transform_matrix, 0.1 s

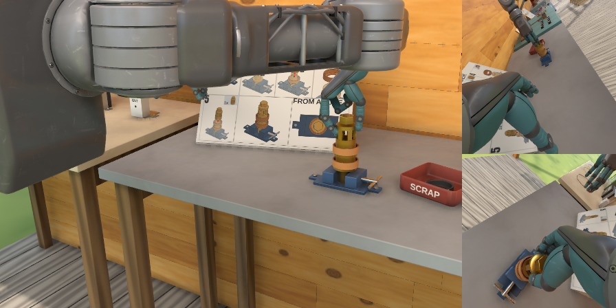R 648 -243 135, 5 -25 -97, -16 95 -26, 31, tips 15 25 124, 24 69 125, 6 71 124, -10 42 58. L 614 190 170, 0 -1 -100, -29 96 -1, 96, tips 15 12 123, 21 -106 124, 4 -106 125, -13 -107 122. Base. Camera -390 -657 483, 77 53 -34, 56 -83 -4
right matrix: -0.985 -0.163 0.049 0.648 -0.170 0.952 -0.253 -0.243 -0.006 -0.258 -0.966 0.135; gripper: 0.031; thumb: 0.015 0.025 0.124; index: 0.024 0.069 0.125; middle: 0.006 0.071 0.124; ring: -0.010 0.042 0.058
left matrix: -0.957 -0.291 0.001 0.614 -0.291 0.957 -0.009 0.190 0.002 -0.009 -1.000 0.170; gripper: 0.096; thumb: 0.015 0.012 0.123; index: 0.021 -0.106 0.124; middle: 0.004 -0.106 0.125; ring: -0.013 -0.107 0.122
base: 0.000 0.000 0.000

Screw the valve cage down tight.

right matrix: -0.947 0.312 -0.078 0.647 0.321 0.915 -0.246 -0.242 -0.006 -0.258 -0.966 0.135; gripper: 0.017; thumb: 0.014 0.031 0.123; index: 0.023 0.068 0.125; middle: 0.007 0.069 0.124; ring: -0.010 0.042 0.056
left matrix: -0.957 -0.291 0.001 0.614 -0.291 0.957 -0.008 0.190 0.001 -0.008 -1.000 0.170
